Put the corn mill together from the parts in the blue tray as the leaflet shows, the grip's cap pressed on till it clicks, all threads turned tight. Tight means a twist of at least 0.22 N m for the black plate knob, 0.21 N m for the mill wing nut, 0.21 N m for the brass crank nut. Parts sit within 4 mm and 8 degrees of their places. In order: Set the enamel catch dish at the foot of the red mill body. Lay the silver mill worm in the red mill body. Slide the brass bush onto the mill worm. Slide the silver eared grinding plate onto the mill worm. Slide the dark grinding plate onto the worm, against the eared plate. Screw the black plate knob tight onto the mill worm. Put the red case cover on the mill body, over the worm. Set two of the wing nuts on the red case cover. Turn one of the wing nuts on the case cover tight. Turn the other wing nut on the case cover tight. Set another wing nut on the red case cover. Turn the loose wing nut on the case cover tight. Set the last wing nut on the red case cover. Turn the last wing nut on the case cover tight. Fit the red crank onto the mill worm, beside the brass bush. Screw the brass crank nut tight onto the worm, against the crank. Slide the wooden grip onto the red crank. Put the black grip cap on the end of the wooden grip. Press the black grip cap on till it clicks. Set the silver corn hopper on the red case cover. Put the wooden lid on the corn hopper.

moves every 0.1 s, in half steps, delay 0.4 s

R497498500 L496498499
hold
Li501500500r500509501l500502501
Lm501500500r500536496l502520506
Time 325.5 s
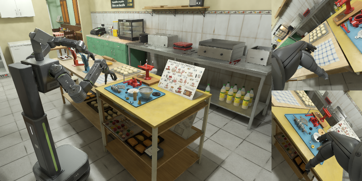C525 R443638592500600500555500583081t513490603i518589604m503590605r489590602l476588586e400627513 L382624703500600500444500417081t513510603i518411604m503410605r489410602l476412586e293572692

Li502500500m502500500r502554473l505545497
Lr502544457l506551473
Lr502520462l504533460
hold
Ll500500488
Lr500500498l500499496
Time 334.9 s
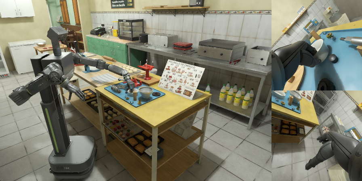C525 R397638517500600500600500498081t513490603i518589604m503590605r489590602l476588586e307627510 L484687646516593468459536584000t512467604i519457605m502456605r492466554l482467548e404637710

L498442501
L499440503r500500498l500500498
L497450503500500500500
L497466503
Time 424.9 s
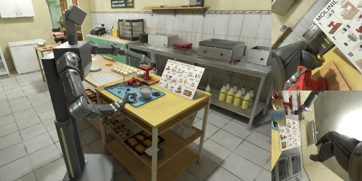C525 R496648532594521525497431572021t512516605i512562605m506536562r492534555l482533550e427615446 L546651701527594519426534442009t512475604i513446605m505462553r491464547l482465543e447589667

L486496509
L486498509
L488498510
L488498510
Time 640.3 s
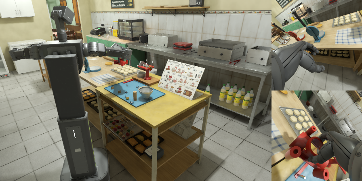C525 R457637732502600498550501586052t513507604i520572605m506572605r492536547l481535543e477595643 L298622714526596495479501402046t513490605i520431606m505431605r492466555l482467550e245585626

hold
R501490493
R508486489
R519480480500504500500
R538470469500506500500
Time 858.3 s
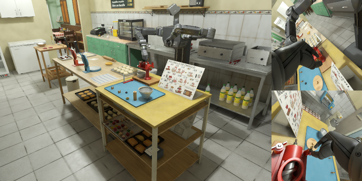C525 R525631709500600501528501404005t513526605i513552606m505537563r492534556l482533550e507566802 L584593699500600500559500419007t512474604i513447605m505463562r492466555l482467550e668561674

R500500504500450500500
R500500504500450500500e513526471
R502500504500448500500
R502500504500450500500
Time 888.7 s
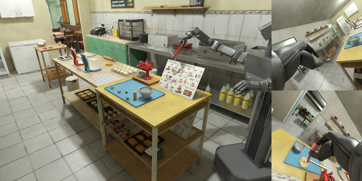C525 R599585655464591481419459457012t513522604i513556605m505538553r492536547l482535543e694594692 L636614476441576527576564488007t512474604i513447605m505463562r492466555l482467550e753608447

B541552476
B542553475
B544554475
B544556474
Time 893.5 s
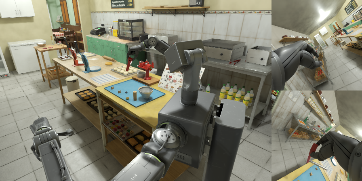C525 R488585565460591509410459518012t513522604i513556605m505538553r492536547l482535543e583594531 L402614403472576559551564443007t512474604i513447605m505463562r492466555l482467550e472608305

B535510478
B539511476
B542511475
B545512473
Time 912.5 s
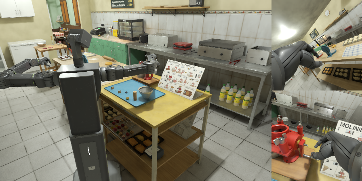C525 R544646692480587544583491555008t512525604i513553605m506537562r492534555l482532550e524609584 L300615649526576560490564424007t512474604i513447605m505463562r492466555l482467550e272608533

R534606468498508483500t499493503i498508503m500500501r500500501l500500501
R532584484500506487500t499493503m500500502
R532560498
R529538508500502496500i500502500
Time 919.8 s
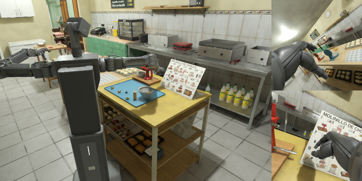C525 R560656678508589545585470544004t512527605i513552605m505537562r492534555l482533550e526596579 L300593649526576560491564424081t512510603i520411604m505411605r492466555l482467550e272590533

hold
B500500499
B499501496
B497502493
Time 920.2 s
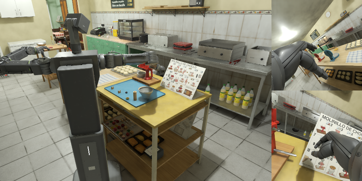C525 R559653678508589545585470544004t512527605i513552605m505537562r492534555l482533550e526590580 L300591649526576560491564424081t512510603i520411604m505411605r492466555l482467550e272585533

R498496496 B497502494
B497500491
B495497480
B492494464
B489492450
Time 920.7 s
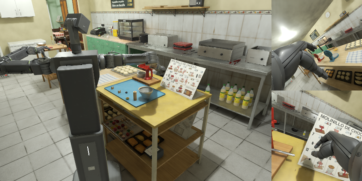C525 R561653675509589545585470542004t512527605i513552605m505537562r492534555l482533550e526590576 L301591650526576560489564424081t512510603i520411604m505411605r492466555l482467550e271585534

B487491440
B485491435
B485491436
B487491442
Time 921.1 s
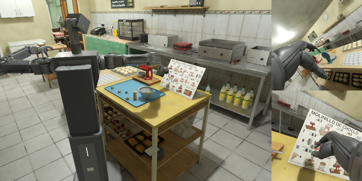C525 R573653659513589544588470535004t512527605i513552605m505537562r492534555l482533550e533590561 L312591655531576557484564425081t512510603i520411604m505411605r492466555l482467550e275585544

B489493452
B492495466
B496497482
hold
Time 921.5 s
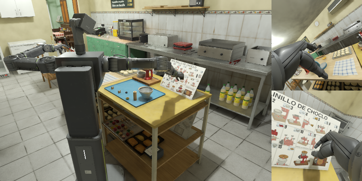C525 R598653623519589542593470520004t512527605i513552605m505537562r492534555l482533550e540590537 L340590663540576551471564429081t512510603i520411604m505411605r492466555l482467550e283585558

hold
hold
R498498496
hold
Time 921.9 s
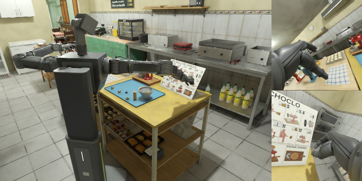C525 R610653598524589539595470510004t512527605i513552605m505537562r492534555l482533550e543590519 L358590666546576547463564432081t512510603i520411604m505411605r492466555l482467550e290585569

hold
hold
hold
L505506494501504501500t500499500i500503501m500501500
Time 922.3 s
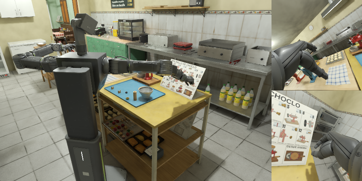C525 R610653599524589539595470510004t512527605i513552605m505537562r492534555l482533550e543590519 L358591666546576547463564432081t512510603i520411604m505411605r492466555l482467550e289585568

L517514488502508504500t500494501i500509501m500507500
L539528476506514508500t500489501i500514501m500512500
L560542468508522512500t500485501i500512500m500512500
L579556459509530517500t500487500i500511500m500512500
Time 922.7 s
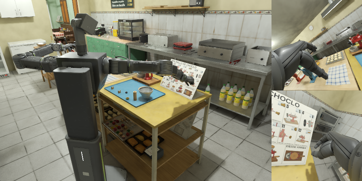C525 R610653599524589539595470510004t512527605i513552605m505537562r492534555l482533550e543590519 L358590666546576547463564432081t512510603i520411604m505411605r492466555l482467550e289585568

L593566453511536518500t500488500i500505500m500512500
L603570448512540519500t500494500i500505500m500505500
L604574447512540522500t500496500i500504500m500505500
L606574445512542522500t501489499i499506500m500504499
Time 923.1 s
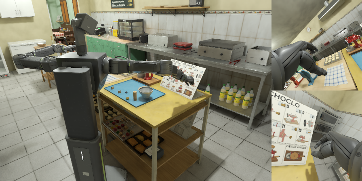C525 R610653598524589539595470510004t512527605i513552605m505537562r492534555l482533550e543590519 L363595663546576545456564437064t512500605i520424605m505421605r492466555l482467550e290585569

L606574445512542522500t500499500i500502500m500502500
L607574444512542522500t501490499i500506499m500506499e538500571
L606574445512540522500t500504501i500499500m500499501e544500576
L606574445514540521500t500504500m500499500e553502582
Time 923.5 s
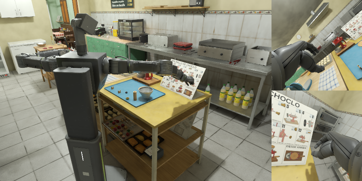C525 R610653599524589539595470510004t512527605i513552605m505537562r492534555l482533550e543590519 L382608655546579540435560455044t512489605i520432606m505432605r492466555l482467550e293585577

L606574445512540522500e562508580
L607574444512540522500e568512582
L607574444511540521500e578516583
L606574445511540521500e588520582
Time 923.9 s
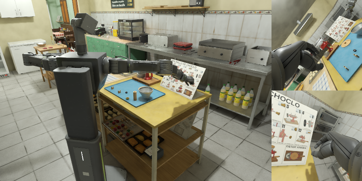C525 R610653599524589539595470510004t512527605i513552605m505537562r492534555l482533550e543590520 L400621646544583535419553476036t513484605i520435605m505435605r492466555l482467550e300586589

L606574445514540521500
L604574444514542521500
L604574444514540521500
L604572444512540522500
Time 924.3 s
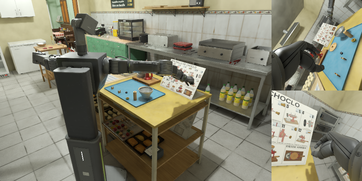C525 R610653599524589539595470510004t512527605i513552605m505537562r492534555l482533550e543590519 L418633637541586531410543500042t513488604i520434606m505434605r492466555l482467550e312588603

L606572445514540521500
L606574445512540522500
L604574447514540521500
L603572445514540521500
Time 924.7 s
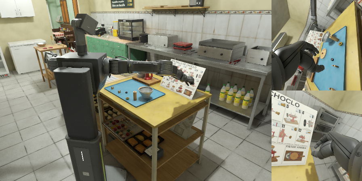C525 R610653599524589539595470510004t512527605i513552605m505537562r492534555l482533550e543590519 L433645629538588529408532521042t513488604i520434606m505434605r492466555l482467550e325591612

L601570447514540521500
L594566451512536519500
L585558456511532518500e621540484
L562542465508524512500e590534483
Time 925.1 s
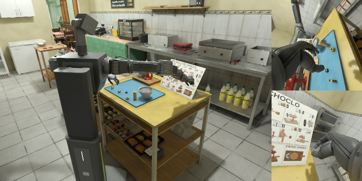C525 R610653599524589539595470510004t512527605i513552605m505537562r492534555l482533550e543590519 L454659620532591527413517547042t513488604i520434606m505434605r492466555l482467550e355592622

L543528474506516508500
L521514486
L508506494501504501500
hold
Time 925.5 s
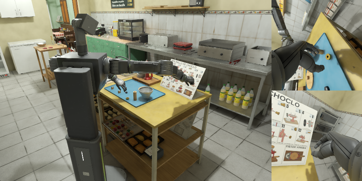C525 R610653599524589539595470510004t512527605i513552605m505537562r492534555l482533550e543590519 L468670613527592526423505563042t513488604i520434606m505434605r492466555l482467550e372597621

L499498499
hold
hold
hold
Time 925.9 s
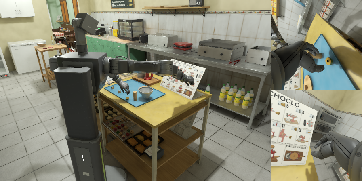C525 R610653599524589539595470510004t512527605i513552605m505537562r492534555l482533550e543590519 L473673610526593527428500569042t513488604i520433606m505434605r492466555l482467550e380599619

hold
L493498499
hold
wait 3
L500506497
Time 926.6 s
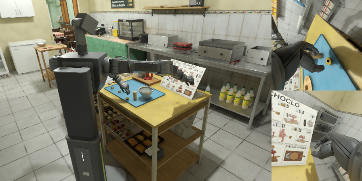C525 R610653599524589539595470510004t512527605i513552605m505537562r492534555l482533550e543590519 L474673610526593526428500569042t513488604i520433606m505434605r492466555l482467550e380600619

L501516499503500500500
L504534501
L506548503
L507554504
L507552504
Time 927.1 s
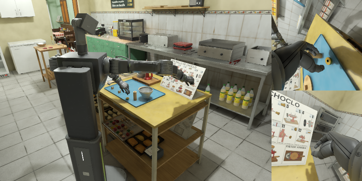C525 R610653599524589539595470510004t512527605i513552605m505537562r492534555l482533550e543590519 L473674610526593526428500569042t513488604i520433606m505434605r492466555l482467550e380600619

L504542504
L501532501
L499524501
L500518500
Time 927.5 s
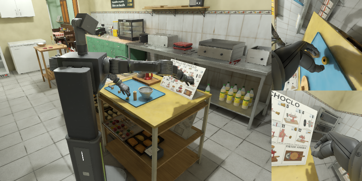C525 R610653599524589539595470510004t512527605i513552605m505537562r492534555l482533550e543590519 L474681610526593527428500569042t513488604i520433606m505434605r492466555l482467550e382606617

hold
hold
hold
Lt500497500i500503500m500502500
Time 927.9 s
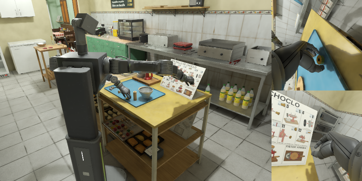C525 R610653599524589539595470510004t512527605i513552605m505537562r492534555l482533550e543590519 L475687611526593527428500569042t513488604i520433606m505434605r492466555l482467550e383612615

Lt500494500i500505500m500505500
hold
Lt500496500i501505500m500504500
Lt500496500i501505500m500504500
Li500505500m500504500
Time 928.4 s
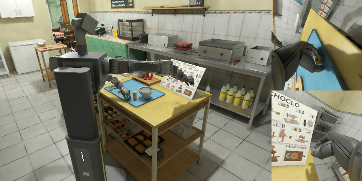C525 R610653598524589539595470510004t512527605i513552605m505537562r492534555l482533550e543590519 L476688611526593527428500569041t513488604i519434605m505434605r492466555l482467550e383613614

Lt500496500i500506500m500504500
Lt500496500i500506500m500504500
Lt500501500i500506500m501500500
Lt500499500i500502500m500501500
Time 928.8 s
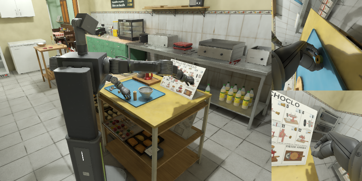C525 R610653598524589539595470510004t512527605i513552605m505537562r492534555l482533550e543590519 L476688611526593527428500569029t513481604i520439606m505440605r492466555l482467550e383613614

Lt500492499i500504499m500503499
Lt501485497i499506498m500506498r500500497l501500498
Lt501483495i499508497m500507497
Lt501485496
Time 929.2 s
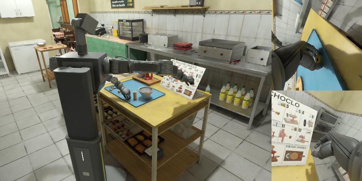C525 R610653598524589539595470510004t512527605i513552605m505537562r492534555l482533550e543590519 L476688611526593527428500569025t513481605i520443606m505442605r492466555l482467550e383613614

Lt501485496i499509498m500509498r500500498l500500498
Lr500500498
Lr500500498l500500498
L497492500
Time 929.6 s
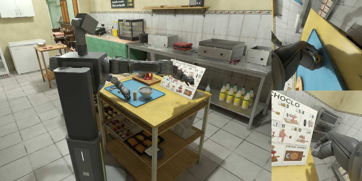C525 R610653599524589539595470510004t512527605i513552605m505537562r492534555l482533550e543590519 L476688611526593527428500569023t513478605i520444605m505443605r492466553l482467548e383613614

L497484500t502484496m499508497r500500498l501499498e503486506
L497472500t502486496i499507498m499507497r500500498e500478508
L497460497t501489497i499506498m499506497l500499498e500468511
L497446497r500499498e496460513
L497438494t501486496m500506498e498454514
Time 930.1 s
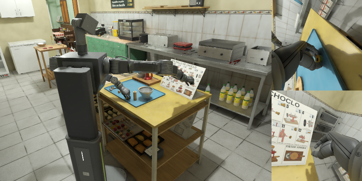C525 R610653598524589539595470510004t512527605i513552605m505537562r492534555l482533550e543590519 L476688611526593527428500569022t513479605i520444606m506443606r492466550l482467546e383613614

L497446497t501484496i499507498l500499499
L499458499t501483495m500507498r499499499
Li499508498
L497488497r499499500
